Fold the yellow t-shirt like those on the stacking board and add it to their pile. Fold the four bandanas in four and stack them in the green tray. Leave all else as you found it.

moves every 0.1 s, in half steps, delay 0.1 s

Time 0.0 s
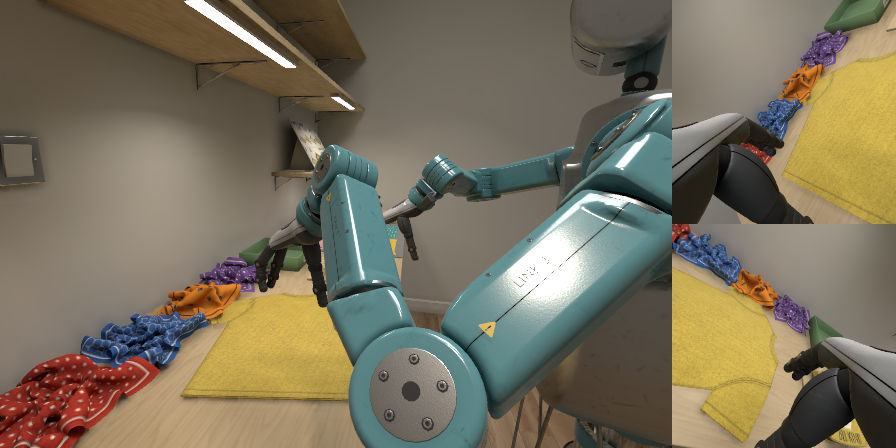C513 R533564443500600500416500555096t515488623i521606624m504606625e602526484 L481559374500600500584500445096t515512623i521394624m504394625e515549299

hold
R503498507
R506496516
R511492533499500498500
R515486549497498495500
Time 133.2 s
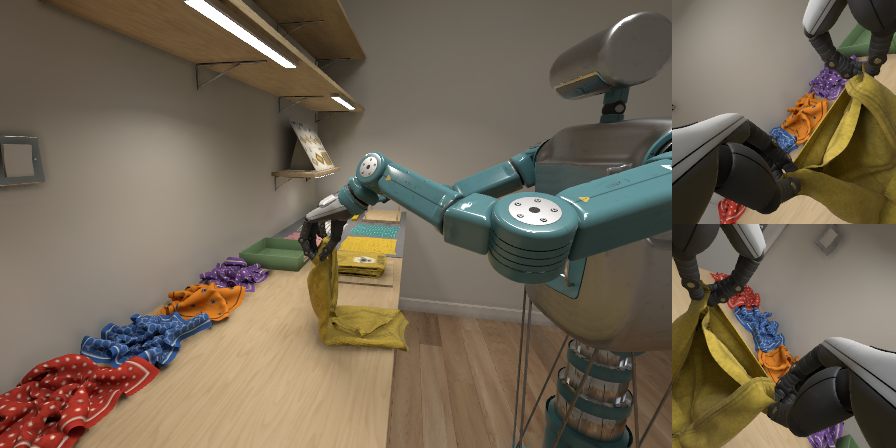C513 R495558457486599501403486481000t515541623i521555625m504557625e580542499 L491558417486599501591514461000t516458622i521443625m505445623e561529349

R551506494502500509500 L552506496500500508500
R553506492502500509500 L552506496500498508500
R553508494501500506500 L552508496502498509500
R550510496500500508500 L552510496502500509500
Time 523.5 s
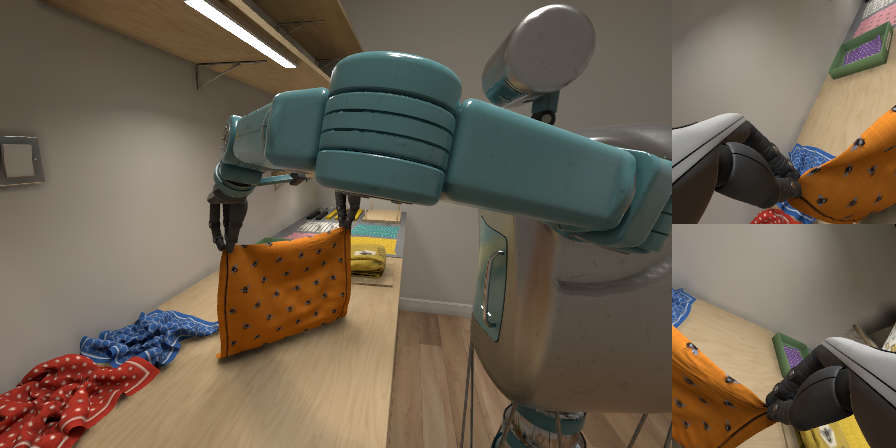C513 R505545439491599511435486575000t515541625i523550626m504550625e542474480 L450545392490599511565515426000t514461625i520449626m504450625e508500307

R526532469493500494500 L526530469493500494500
R525534471495500495500 L526532469494500492500
R525534471495500495500 L523534471494500492500
R524534469493500494500 L523534471493500494500
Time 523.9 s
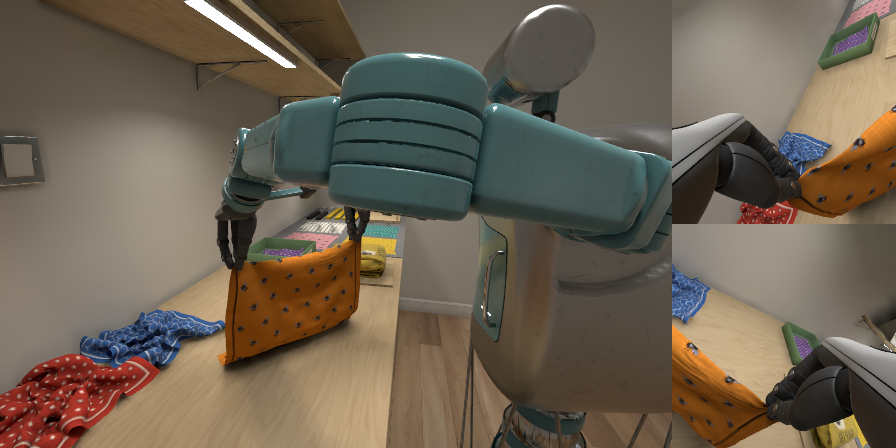C513 R511552432494600507435491575000t515541625i523550626m504550625e538477475 L455552385494600507566509425000t514461625i520449626m504450625e510502301

R523534471493500494500 L523534471493500494500
R525534473493500494500 L525534473493500494500
R525534473493500494500 L525536473493500494500
R523536473493500494500 L525536473495500495500e511508480
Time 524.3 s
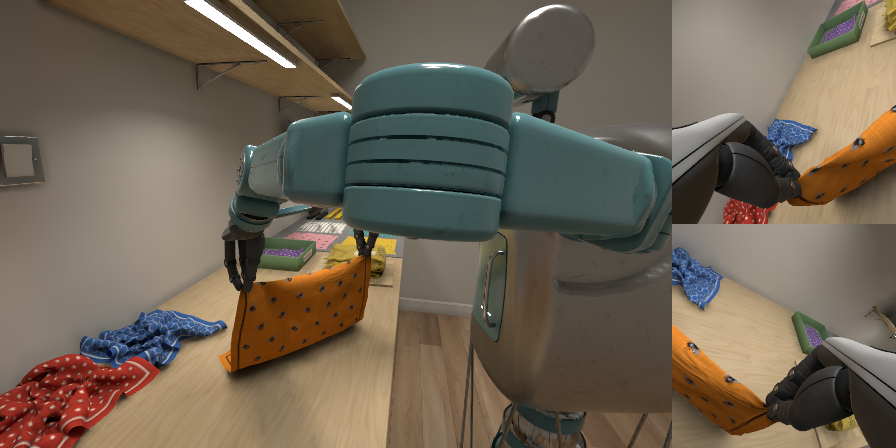C513 R515558427498600503435496576000t515541625i523550626m504550625e535481471 L460558380498600503566504425000t514461625i520449626m504450625e512504296

R523536473495500495500 L523536473495500495500e510502484
R523536473495500495500 L521536472495500495500e510506484
R523538473493500494500e483534477 L523538473493500494500
R521538474493500494500 L523538475493500494500
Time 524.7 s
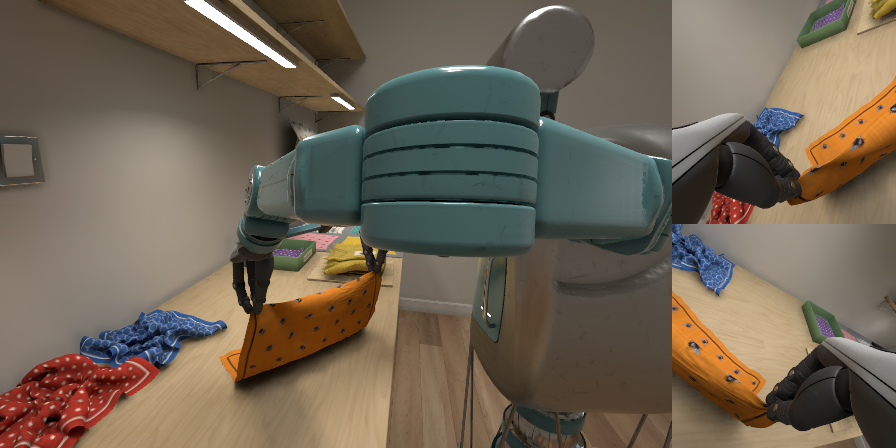C513 R521567420502600498435503576000t515541625i523550626m504550625e531486466 L465567373502600499566498425000t514461625i520449626m504450625e514505292

R518534477495500497500 L518534477495500497500
R514528483495500497500 L515530481495500497500
R511522486497500497500 L513522487
R508514492 L508514492499500498500
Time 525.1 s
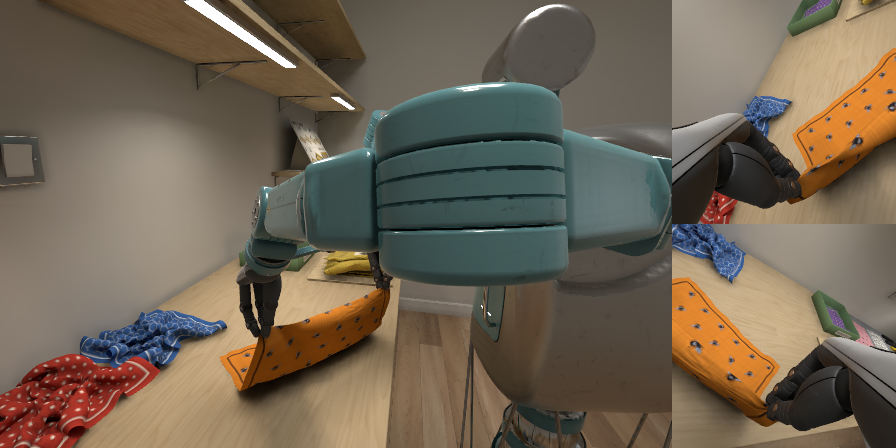C513 R525574415505600494435508575000t515541625i523550626m504550625e528492462 L470574368505600494566492425000t514461625i520449626m504450625e516508290

R505508497
hold
R500500500 L500500500
hold
